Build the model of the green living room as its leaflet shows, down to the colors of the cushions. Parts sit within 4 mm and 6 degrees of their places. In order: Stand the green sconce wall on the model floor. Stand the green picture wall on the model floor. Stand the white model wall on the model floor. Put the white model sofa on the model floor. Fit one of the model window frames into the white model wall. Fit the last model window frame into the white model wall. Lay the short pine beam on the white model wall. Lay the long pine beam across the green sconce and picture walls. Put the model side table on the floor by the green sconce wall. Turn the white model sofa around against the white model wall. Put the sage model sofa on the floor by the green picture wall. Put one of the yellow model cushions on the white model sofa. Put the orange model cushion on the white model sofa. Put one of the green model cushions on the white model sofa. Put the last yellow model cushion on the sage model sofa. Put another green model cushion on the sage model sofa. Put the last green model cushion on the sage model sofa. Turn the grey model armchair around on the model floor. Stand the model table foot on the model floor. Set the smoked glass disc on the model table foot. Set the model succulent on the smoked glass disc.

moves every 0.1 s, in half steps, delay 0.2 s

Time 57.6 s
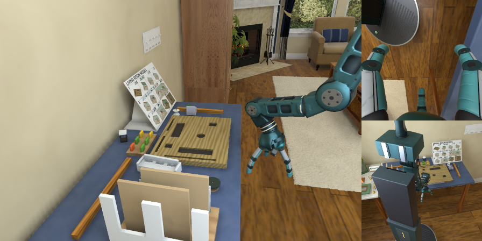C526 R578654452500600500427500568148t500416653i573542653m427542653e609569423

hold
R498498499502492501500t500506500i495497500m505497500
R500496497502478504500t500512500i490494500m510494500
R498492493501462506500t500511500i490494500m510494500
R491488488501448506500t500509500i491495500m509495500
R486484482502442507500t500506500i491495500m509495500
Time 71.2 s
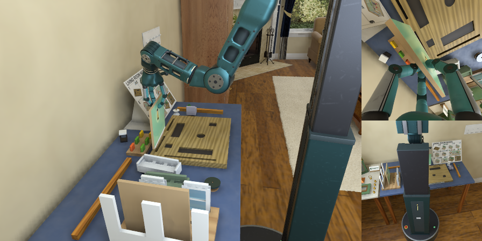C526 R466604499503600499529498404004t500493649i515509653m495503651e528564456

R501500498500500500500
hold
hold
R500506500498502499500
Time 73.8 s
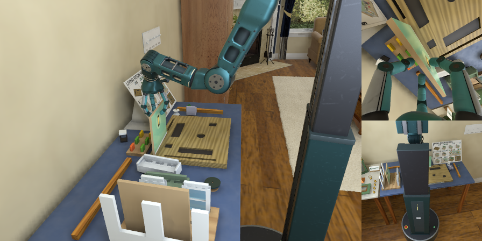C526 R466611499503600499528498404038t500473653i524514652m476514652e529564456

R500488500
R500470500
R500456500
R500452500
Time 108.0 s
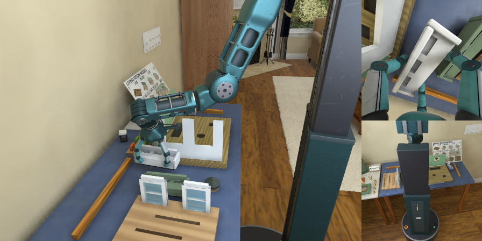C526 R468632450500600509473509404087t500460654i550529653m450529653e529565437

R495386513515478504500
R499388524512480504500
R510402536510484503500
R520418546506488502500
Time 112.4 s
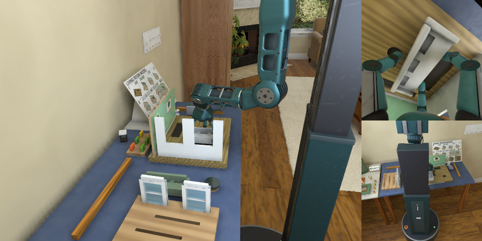C526 R517642495500600501478501402094t500446653i548528653m451528653e566571438

hold
Rt500502499
R500498500
R500484500
R500470500
R500462500
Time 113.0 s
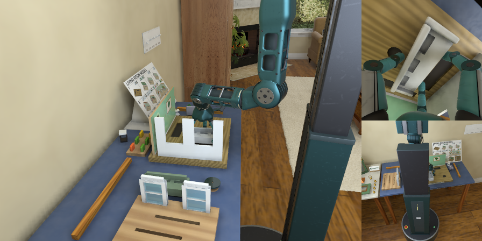C526 R517641495500600501478501402092t500450652i549528652m451528653e566571438

R501460498
R501462498
R500468500
R500482500
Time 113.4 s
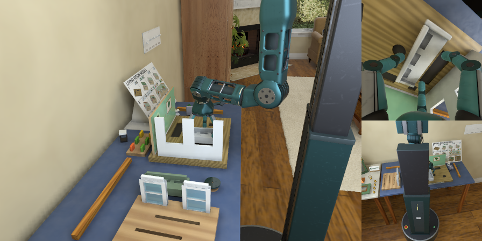C526 R517634495499600502478501402092t500450652i549528652m451528653e567571438

R499494502
hold
R500500500
R500496500t500503500i498499500m502499500
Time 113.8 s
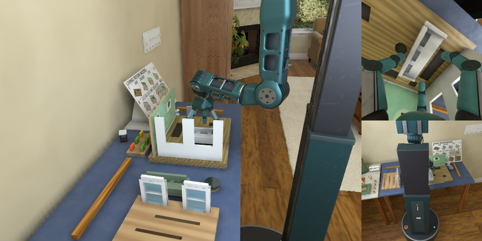C526 R517630494500600501478501402092t500450652i549528652m451528653e567571438

R495478496500496497500t500508500i493496500m507496500
R486454492499490494500t500512500i490494500m510494500
R468430482498486493500t500512500i490494500m510494500
R449416470497482495500t500511500i490494500m510494500
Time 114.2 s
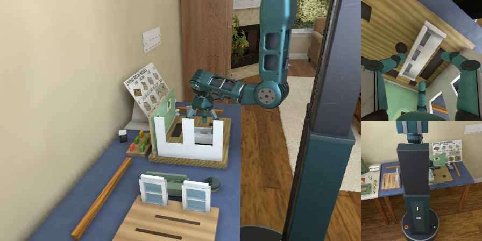C526 R517626494501600501481501402082t500455652i545526652m455526653e566571438

R435410454495476493500t500505500i490494500m511494500
R426414442494474495500t500501500i496498500m504498500
R429430432494476495500t500507498i493496498m507496497
R439450422494476495500t500502500i498499500m503498500
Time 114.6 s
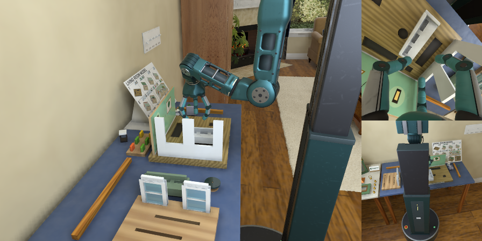C526 R505608486505600500496500400056t500467652i533519653m467519653e557572444

R445472408494472498500i496498500m504498500
R446490394496470499500t500501500i497498500m503498500
R449508384496470499500t500509497i488493496m511494496
R451522378496468502500t500499500i499500500m501499500
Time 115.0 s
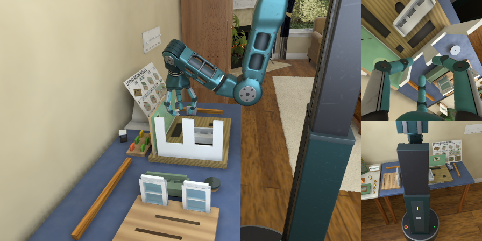C526 R492598467508600498516497401048t500469652i529517652m471516652e547571443

R451532375496468505500m498501501
R454536375496468505500
R457540377497468508500
R458542378497466508500
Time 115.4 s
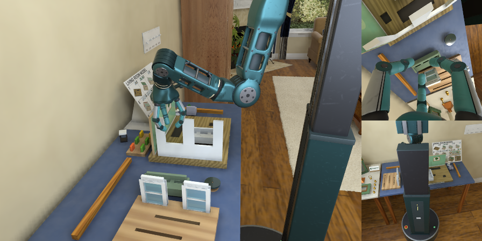C526 R481603441508600499539496408044t500470652i526515652m474515652e543570437

R462542389497466508500
R469542407498470509500
R479538436499474507500
R488532463499478504500
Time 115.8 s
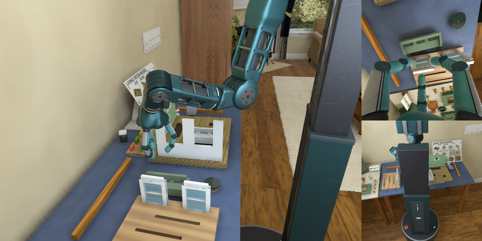C526 R473611418504600500559498419046t500469652i527516652m473516652e540568432

R494518485498488503500
hold
hold
hold
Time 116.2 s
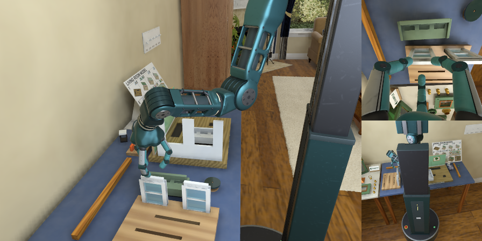C526 R470617408501600500570500429046t500469652i528516652m473516652e539568429

R501514498
R501528498502500501500
R503536500
R500536500
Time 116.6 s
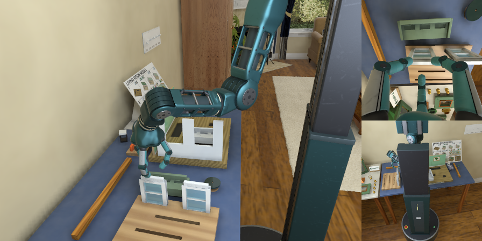C526 R470619408500600500570500429046t500469652i528516652m473516652e539568429

R500532500
R500526500
R500518500
R500512500
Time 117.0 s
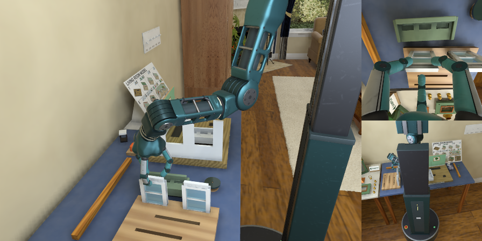C526 R470626408500600500570500429046t500469652i528516652m473516652e540568429

hold
hold
hold
Rt500505500i496498500m504498500
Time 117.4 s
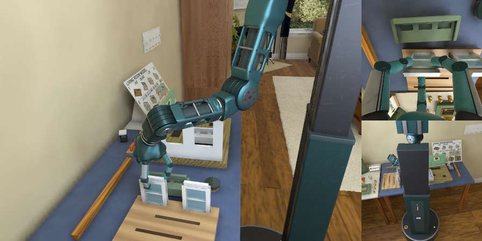C526 R470629408500600500570500429046t500469652i528516652m473516652e540568429

Rt500510500i491495500m509495500
Rt500511500i490494500m510494500
Rt500511500i490494500m510494500
Rt500502499i498499499m503498499
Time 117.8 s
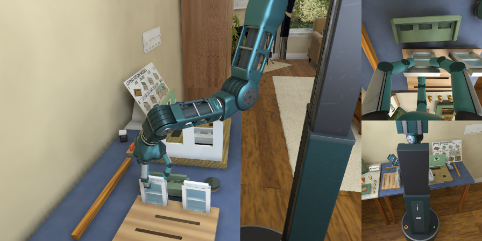C526 R470629408500600500570500429030t500477652i521512652m480512652e540568429

Rt500506497i492495496m509495495
Rt500511494i485492491m517490489
Rt500515493i482490489m521488487
R500496500t500512494i485492491m521488487
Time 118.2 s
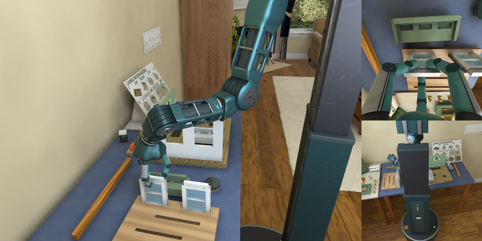C526 R470629408500600500570500429022t500482651i516509651m482510652e540568429

R502490501i488493493m523487487
R502484501t500507497i489495495m522487488
R500478500i489495495
R500474500i489496494m523487487
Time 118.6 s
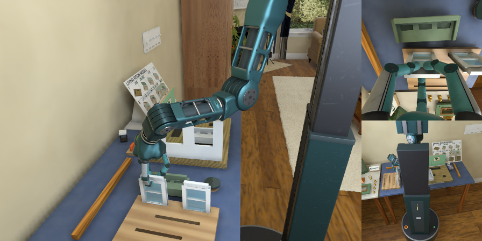C526 R470628408500600500571500429015t500488649i511506648m481511652e540568429

R500472500i489496494
R500478500t500508495i487493492m523487487
R500490500
hold
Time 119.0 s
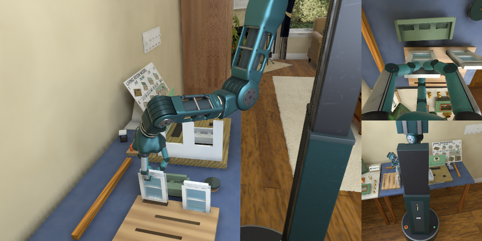C526 R470622408500600500570500429014t500488649i511506649m481511652e540568429

hold
R501478511498498499500
R505454527496498499500
R511436554494498498500
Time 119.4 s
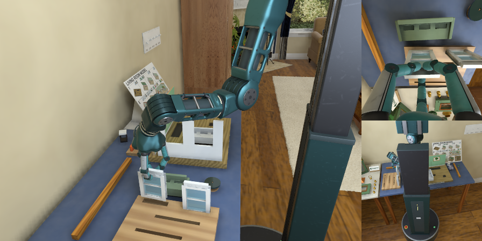C526 R470620409500600500571500429013t500489648i510506649m480511652e540568430

R517426579495498496500
R521420596495498496500
R524420605496498499500
R526422609
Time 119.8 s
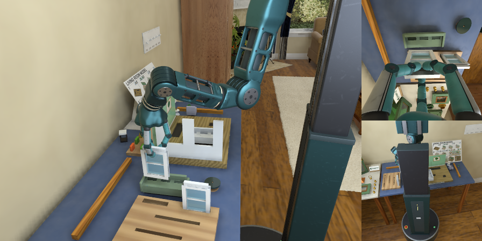C526 R474604425502600495572496431013t500489648i510506649m480511652e544570436

R526422609498498499500
R528424611498498499500
R528428611
R527440605500498500500
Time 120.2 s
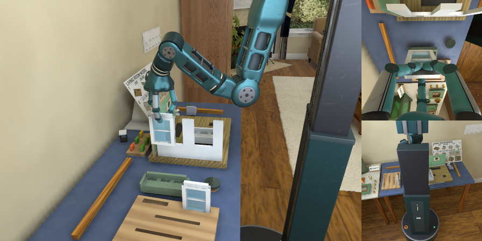C526 R480587449501600493573494432013t500489648i510506649m480511652e543570442

R524458595
R519482573503498500500
R513502548504496498500
R507504523
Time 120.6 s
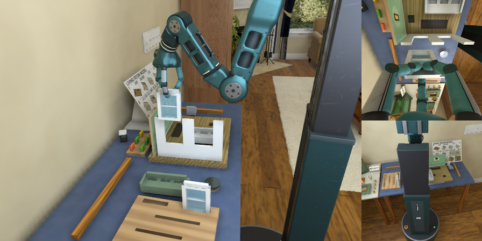C526 R485577469501600493574495433013t500489648i510506649m480511652e539569449

hold
R498500499
hold
hold
